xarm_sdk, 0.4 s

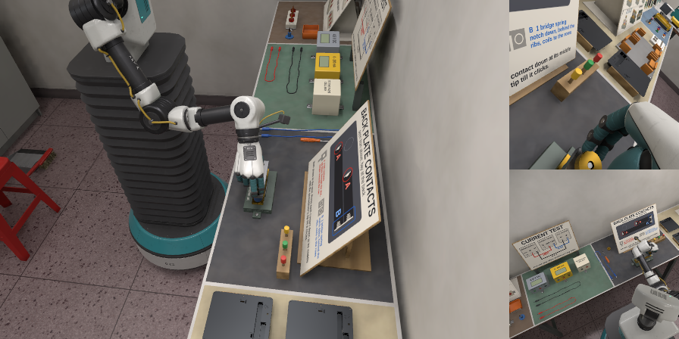R 487 -436 91, 0 1 -100, 19 -98 -1, 22, tips 15 28 124, 24 64 125, 6 65 125, -10 41 57, -22 41 51. Base. Camera 624 -1134 877, -14 69 -71, 99 15 -5
arm.set_servo_cartesian([487.0, -436.0, 90.9, -179.5, -0.1, 11.0])
arm.set_gripper_position(193)
arm.move_thumb(15.3, 28.2, 124.0)
arm.move_index(24.2, 64.5, 125.2)
arm.move_middle(6.0, 65.5, 125.2)
arm.move_ring(-10.1, 41.5, 57.1)
arm.move_little(-21.6, 41.0, 51.4)
base.move(0.0, 0.0, 0.0)

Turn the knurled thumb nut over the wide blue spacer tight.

arm.set_servo_cartesian([487.2, -436.9, 91.6, -180.2, 0.3, -20.5])
arm.set_gripper_position(64)
arm.move_thumb(14.1, 36.0, 122.0)
arm.move_index(23.1, 61.5, 124.2)
arm.move_middle(6.0, 60.5, 123.2)
arm.move_ring(-10.3, 42.9, 55.6)
arm.move_little(-21.3, 41.2, 51.1)
